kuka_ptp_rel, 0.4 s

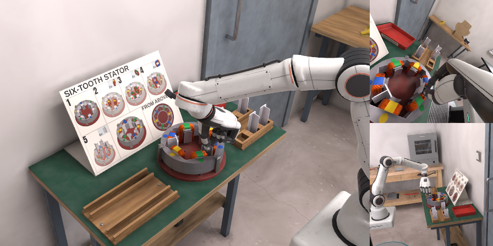R joints -31 19 97 -61 102 99, 544 151 97, 1 3 -100, -2 -100 -3, 0, tips 29 57 176, 30 75 177, 8 57 91, -14 53 84, -30 54 77. Torso joints 388. Base. Camera -103 924 961, 56 -56 -61, -68 -73 4

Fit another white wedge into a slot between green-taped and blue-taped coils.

GRIP(2.0)
SET_thumb({thumb_x 5.0, thumb_y -22.6, thumb_z 2.5})
SET_index({index_x 0.4, index_y 18.5, index_z 4.6})
